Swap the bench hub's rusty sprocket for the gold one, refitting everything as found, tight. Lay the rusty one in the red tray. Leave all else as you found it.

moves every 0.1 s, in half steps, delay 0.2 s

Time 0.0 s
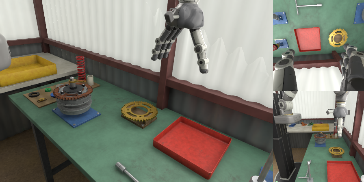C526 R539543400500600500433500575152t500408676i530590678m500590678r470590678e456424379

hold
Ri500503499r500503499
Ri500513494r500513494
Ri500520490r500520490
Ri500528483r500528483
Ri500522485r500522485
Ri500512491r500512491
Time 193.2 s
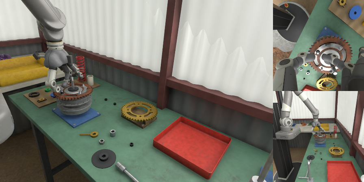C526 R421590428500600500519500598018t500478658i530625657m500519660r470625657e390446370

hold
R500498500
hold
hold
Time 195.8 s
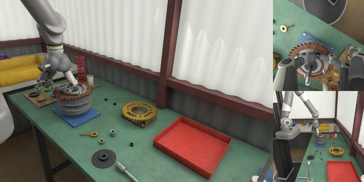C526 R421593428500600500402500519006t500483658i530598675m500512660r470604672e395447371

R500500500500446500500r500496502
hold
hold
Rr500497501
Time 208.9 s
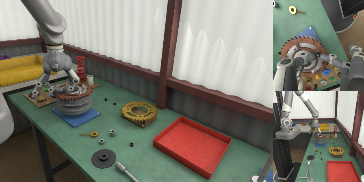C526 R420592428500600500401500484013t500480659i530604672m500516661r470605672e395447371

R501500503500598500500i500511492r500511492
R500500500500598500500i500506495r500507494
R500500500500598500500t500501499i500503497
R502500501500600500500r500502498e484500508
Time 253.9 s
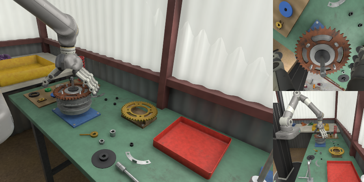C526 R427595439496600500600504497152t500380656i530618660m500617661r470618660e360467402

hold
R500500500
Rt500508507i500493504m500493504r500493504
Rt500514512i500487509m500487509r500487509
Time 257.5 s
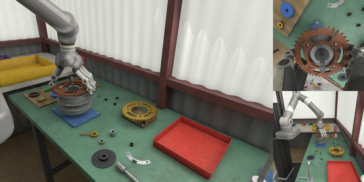C526 R427593439495600500600505497152t500412677i530601671m500604669r470601671e360466400

R501436498m500480508
R503428499
R512422496e500478463
R528424490
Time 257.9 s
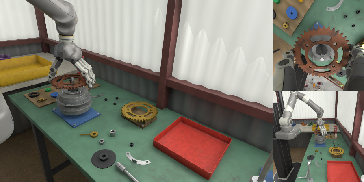C526 R427582439496600500600504497152t500412677i530601671m500604669r470601671e359461393

R554450479500498500500
R575482470
R587504467499498502500
R585516468498498499500
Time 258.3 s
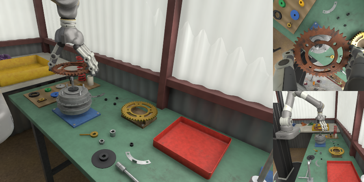C526 R434568436496600501600504497152t500412677i530601671m500604669r470600671e362456386

R585518468499498497500
R583518467501498498500
R585518466e557516536
R585518466501498498500
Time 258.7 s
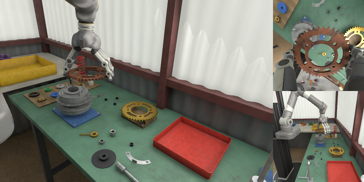C526 R452571429495600500600505499152t500412677i530601671m500604669r470600671e376457393

R583518467t500543508m500482508
R583518467
R583518467501500498500
R583518467501498498500
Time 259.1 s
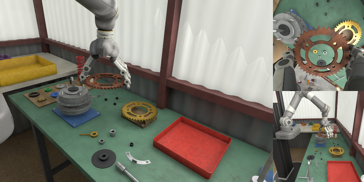C526 R471576421495600500600505501152t500412677i530601671m500604669r470600671e390461401

R585516466e566532523
R583516467
R583518467499498497500
R583518467
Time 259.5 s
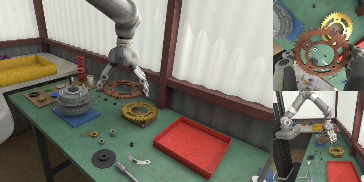C526 R490581414495600500600505502152t500412677i530601671m500604669r470600671e406467406

R583518467
R583516467501500498500
R585516468501498498500
R585516468e570542494
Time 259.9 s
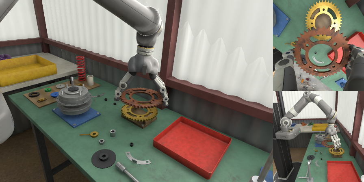C526 R507585408495600499600505503152t500412677i530601671m500604669r470600671e423475408

R583518467502498496500e568544491
R583518467
R583516465
R583518467501498498500
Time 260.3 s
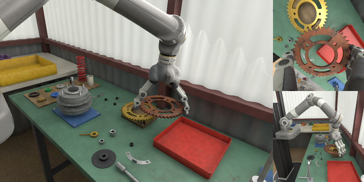C526 R528591399495600499600505505152t500412677i530601671m500604669r470600671e440485406

R582522469
R579528472
R564540475
R546554482502498496500
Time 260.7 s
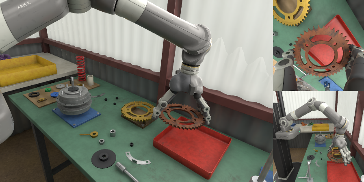C526 R546596392494600500600506506152t500412677i530601671m500604669r470600671e456496399

R525552493
R509542499e511530505
R504520502
R499504502499498497500
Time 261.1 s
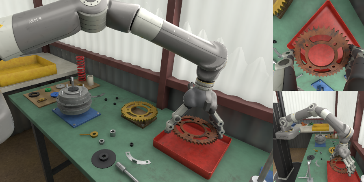C526 R557608387494600500600506507152t500412677i530601671m500604669r470600671e467508393

hold
hold
Rt500544507i500478508m500483507r500476509
R500494500
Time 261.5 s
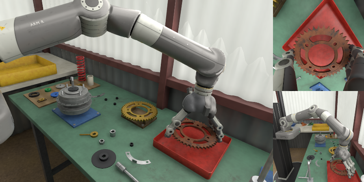C526 R557611388495600500600505508152t500412677i530601671m500604669r470600671e467511394

R500492500
hold
R500494500
hold
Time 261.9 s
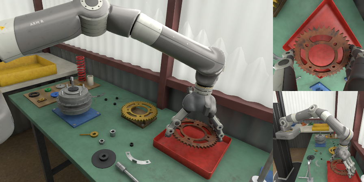C526 R558611388496600500600504508152t500412677i530601671m500604668r470601671e467510394

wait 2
R504510502
R507522505
R505530504
R500530500
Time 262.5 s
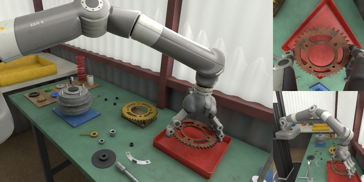C526 R558611388496600500600504508152t500412677i530601671m500604668r470601671e467511394

R498522499
R500516500
R500512500
R500510500
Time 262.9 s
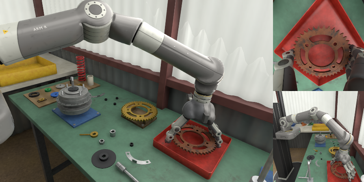C526 R559619388495600499600505508152t500412677i530601671m500604668r470601671e469515394

R500504500
hold
hold
R498498499t500533507i500483507m500487506r500481508
